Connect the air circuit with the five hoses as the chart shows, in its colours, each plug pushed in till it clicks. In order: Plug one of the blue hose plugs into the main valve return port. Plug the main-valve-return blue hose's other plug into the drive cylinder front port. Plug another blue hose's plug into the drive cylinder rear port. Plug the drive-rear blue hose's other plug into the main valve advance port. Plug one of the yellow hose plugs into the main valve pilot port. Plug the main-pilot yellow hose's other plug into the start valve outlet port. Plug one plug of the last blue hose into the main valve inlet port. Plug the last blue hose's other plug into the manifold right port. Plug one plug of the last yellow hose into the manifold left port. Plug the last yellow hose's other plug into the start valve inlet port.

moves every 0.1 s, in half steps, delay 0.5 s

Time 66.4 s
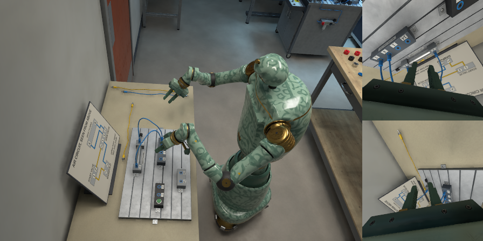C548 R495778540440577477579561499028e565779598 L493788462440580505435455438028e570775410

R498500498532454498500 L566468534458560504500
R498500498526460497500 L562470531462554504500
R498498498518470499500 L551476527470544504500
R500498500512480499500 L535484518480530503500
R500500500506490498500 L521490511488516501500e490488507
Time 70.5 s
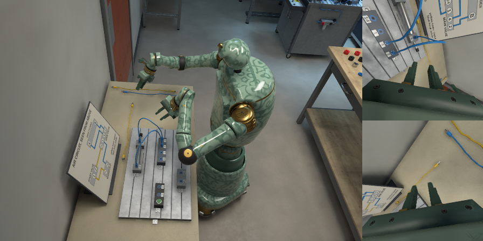C548 R452779564456589485546537581028e514769621 L485773505439579508433444549028e523761436

hold
R502502500 L502502500e498494496
R500514500e495492518 L500512500e493478485
R498530500e490492533 L498528500e488472477
R498544500500500498500e488502533 L498542498500500498500e484480477
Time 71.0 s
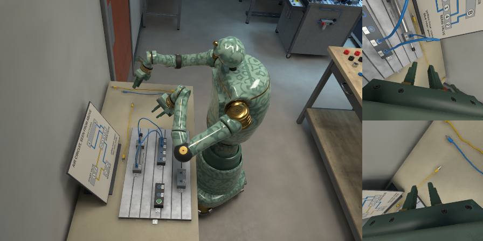C548 R448779567456589485546537581028e511769623 L482773507439579508433444549028e520761438

R500554502e488514529 L498554498e485494481
R500550502e490520525 L500550500e485504487
R502540500e489522519 L502540500e485508491
R502538500e487522517 L502536500e482508493
R502540500e487524517 L500540500e482508495
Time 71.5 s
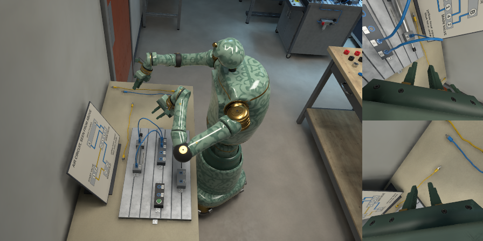C548 R448784566456589485546536581028e509769628 L482778507439579508433444549028e518757434

R502538500e487522515 L502538500e482508495
R502532500e487518515 L502534500e482502497
R502522500e485512515 L504524498e482492497
R502506500500500502500e489498513 L504508498500500502500e490480499
Le498482500
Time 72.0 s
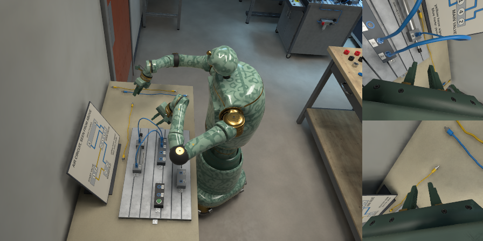C548 R448797566457589485546536581028e506775634 L481791507440580508433444549028e513759431

hold
hold
hold
R494506498502510494500 L498498506502500500500
R488510495509522489500 L499492512504498500500
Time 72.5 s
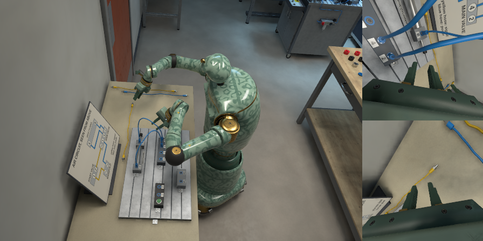C548 R448803567456588485545537581028e503777637 L482797507439579508433444549028e510756431

R478516492515538483500 L497488518508498501500
R470522492521550479500 L494484522510498499500
R469524490527560480500 L494480528512498499500
R475520490533562484500 L494476532514498501500
R485516491539564491500 L494476534514496501500
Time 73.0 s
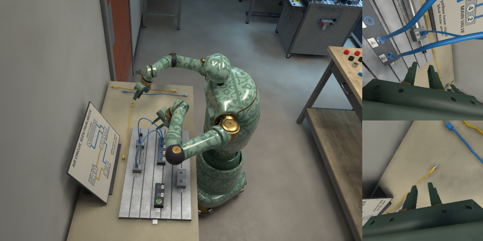C548 R448804566458590488551534579028e501775634 L482796508439579508433443548028e510756432

R492512493540560497500 L492478530514496501500
R496508494540554503500 L494482526512498501500
R498504494536546507500 L496486522510500501500
R500500496528532506500 L499488516506500500500
R502500498518520505500 L499492510504500500500
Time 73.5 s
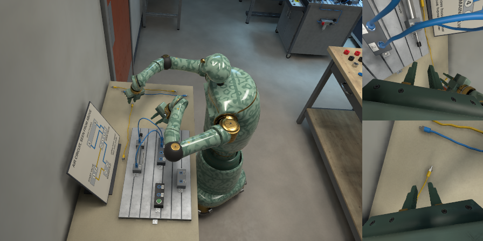C548 R440810564479594527587506548028e490763607 L480791515439578515432439541028e507754436

L500496506
L500498502
R502500500500500500500
hold
hold
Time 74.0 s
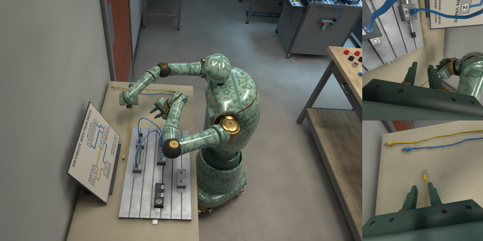C548 R440812562496580560600499508028e490759583 L478787521439576521432436534028e506754438

R503510512510502501500
R504524526522504500500
R505538538532506500500
R507544545538506503500
R505540538530504502500e510538473
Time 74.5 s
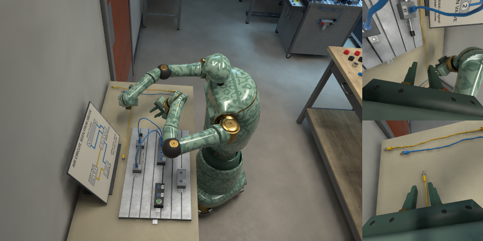C548 R440812562497578562600500506028e490759582 L478787521439576521432435534028e506754438

R502534524516502501500
R501528512
R499520508
R500510504
hold
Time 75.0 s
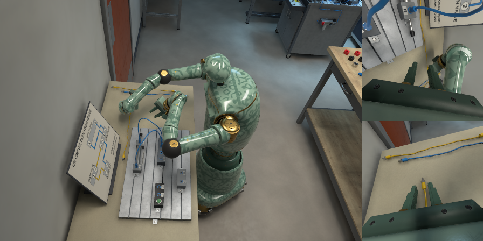C548 R441821571500561579600499501028e492768575 L478787521439576521432435534028e506754438

hold
hold
R500504502
R500506502
hold
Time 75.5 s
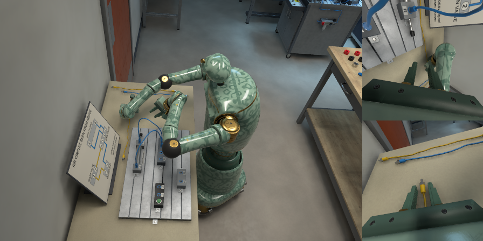C548 R441827574500557582600500500028e492772574 L478787521439576521432435534028e506754438

hold
R500504502498500500473
R500502500
hold
R502500500
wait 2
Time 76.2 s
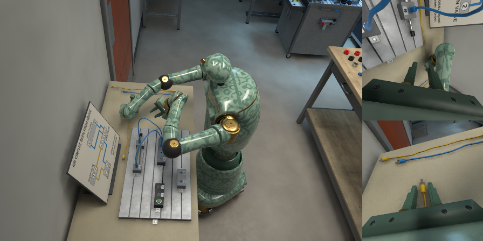C548 R441827574500557582600500500025e492772574 L478787521439576521432435534028e506754438

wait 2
R502484500490500499500 L488494495502494498500
R502464498478500498500 L475488488502490494500
R501442490462496497500 L459482483503484492500
R502430476450492499500 L445478478505480490500
R502426468446488498500 L442474476505478490500
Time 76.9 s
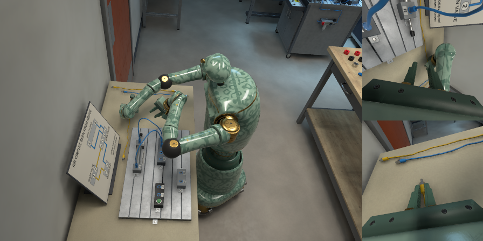C548 R440827574500558582600500500011e492772574 L478787521439576521432435534028e506754438

R500434466450484499500 L446476476505478492500
R500450472462486501500 L459482481502484496500
R499466482474492502500 L475488488502490498500
R501484490 L488494493
L496498498500498500500
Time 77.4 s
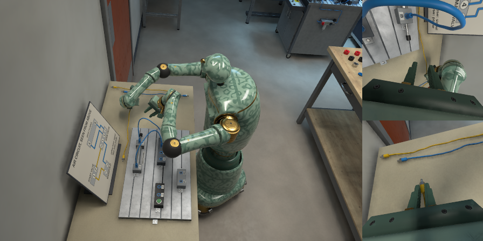C548 R441814570496580560600500506011e489756594 L468783517442580516424439522028e507751438

hold
hold
hold
R502498500
hold
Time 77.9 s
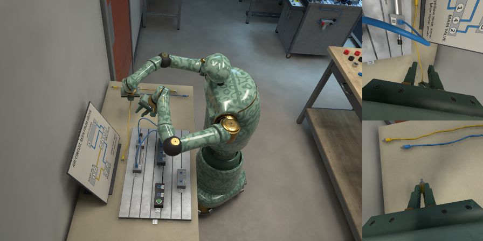C548 R440805565492592538599503514011e489753601 L460780513443581512420442512028e507750438

B500498499
B501489495
B502476487
R499500508498500500500 B503462480
L502498508 B504450474
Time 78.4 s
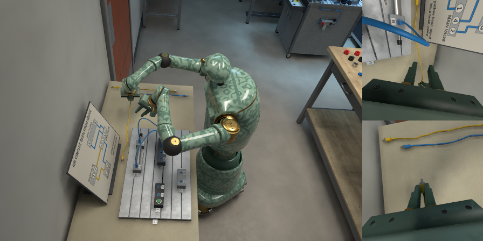C548 R441805565492592538599503514011e489753602 L460780513443581511420442512028e507750438

B504444471
B503443471
B503446472
B503453476
B503464481
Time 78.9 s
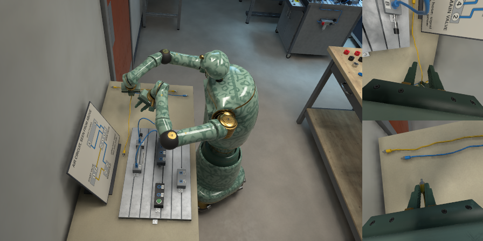C548 R440804584494592539600503509011e491753623 L457780532444581514420442516028e499750459

B502479489
hold
hold
hold
hold
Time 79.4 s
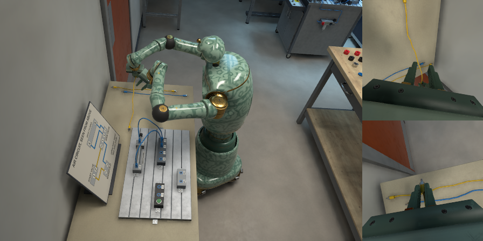C548 R443805628497592539600503499011e497753659 L454780574445582519422442524028e489750495

hold
R502498498
hold
hold
hold
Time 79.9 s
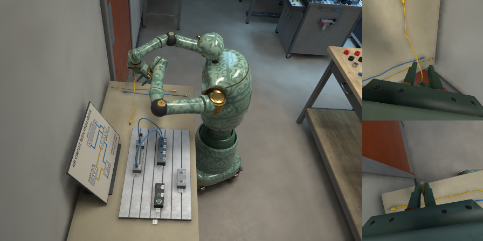C548 R443805633498592539600503498011e497753662 L454780579445581520422442525028e489750497

R502500500 L500502496498498498500
R506506495492502501500 L490518481491492491500
R511514493484502501500 L481538462482486481500
R517526488474504502500 L467560439471476472500
R523536482464506503500 L459576419459468465500
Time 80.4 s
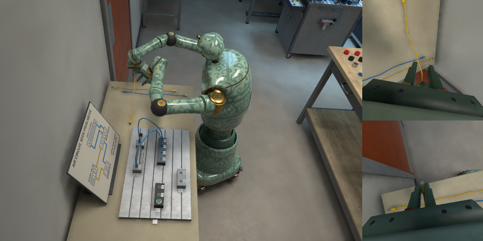C548 R443805633498592539600503498011e497753662 L454780579445581520422442525028e489750497

R526544480456508504500 L460582409449464462500
R530546477452510502500 L466580409443464463500
R528540479456508502500 L472570412441466467500
R523532482464506501500 L479556424443470473500
R515520487474504500500 L487536443454478482500
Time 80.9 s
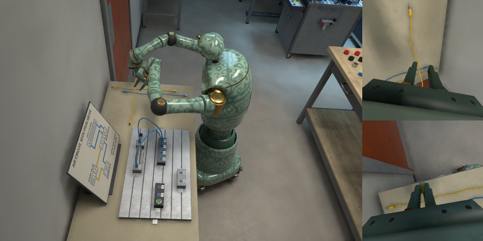C548 R446809630497597526600504495011e499758670 L448790569458591499411460521028e488749501

R509512493484504501500 L493522464469486489500
R506504495492502501500 L496508482486494495500
L499502494
hold
hold
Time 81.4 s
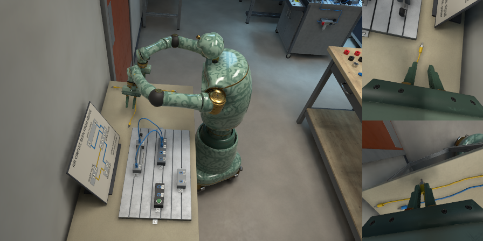C548 R452819625496599489599503487011e507770683 L440810546496584446400497503028e484751520

hold
hold
L503512488488502501500
L506528473478506502500
L509542463468510501500
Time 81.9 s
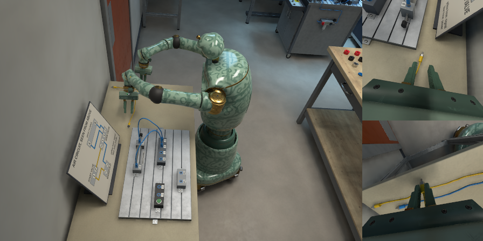C548 R453820625495599484599502486011e508771684 L439812543501578438400500499028e484752523

L508546457462510501500
L505544465470506501500
L502538478484504501500
L501530486
L501522490
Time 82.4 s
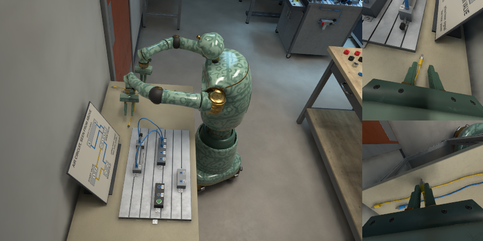C548 R453820625495599484599502486011e508771684 L440817538498569427400500503028e484756525

L501510494500500500500
hold
hold
hold
L502504498502500500472
